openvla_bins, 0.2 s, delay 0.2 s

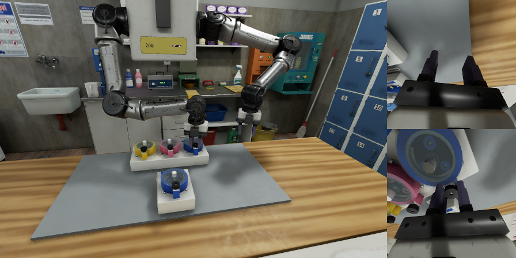R 9 64 784, -2 91 42, 98 9 -16, 24. L 244 13 827, -2 91 42, 97 12 -21, 50. Base. Camera 504, 2 -91 -42

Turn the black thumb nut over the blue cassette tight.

127 128 128 127 186 155 0 128 128 128 128 128 128 134 128 128 128
